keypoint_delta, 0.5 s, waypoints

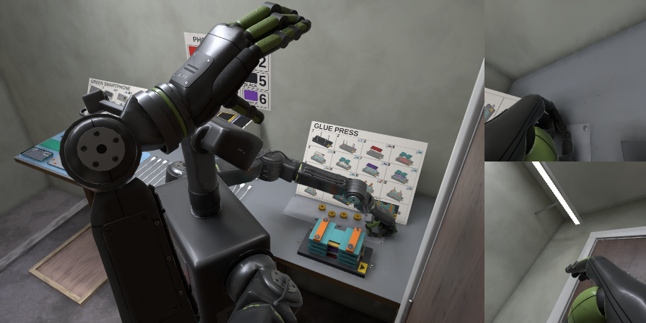R 28 150 421, 72 39 58, 33 -92 22, 96, tips 15 -12 123, 21 106 124, 4 106 125, -13 107 122, -28 104 102. L 438 922 876, 0 100 0, -100 0 0, 5, tips 18 -32 107, 18 -60 108, 7 -43 69, -10 -41 61, -21 -40 55. Base. Camera 920, -2 55 83, 100 4 0

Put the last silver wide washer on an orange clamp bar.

R501500500t500500500 L493428495503501501494501501t500498498i500504499m500500500r500500501l500500500 B500500500
